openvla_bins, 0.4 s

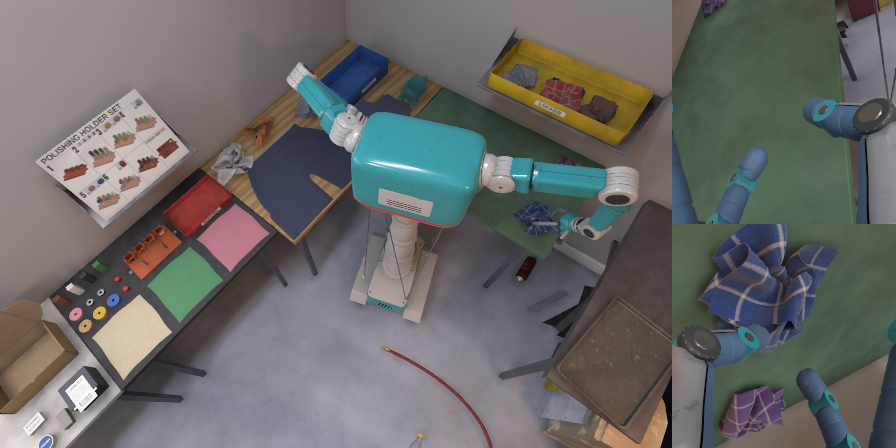R 906 -16 1539, -14 -14 98, -11 -98 -15, 29, tips 0 -22 123, 92 0 113, 0 21 123, -96 0 108. L 244 -399 1705, 87 45 19, -28 78 -56, 36, tips 0 25 123, 95 0 110, 0 -25 123, -97 0 108. Base. Camera 2350, -8 -45 -89

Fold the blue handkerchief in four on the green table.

146 145 135 155 112 92 61 128 128 128 128 128 128 128 128 128 128 128 128 128 128 128 128 128 128 74 128 128 128 128 128 128 128 128 128 128 128 128 128 128 128
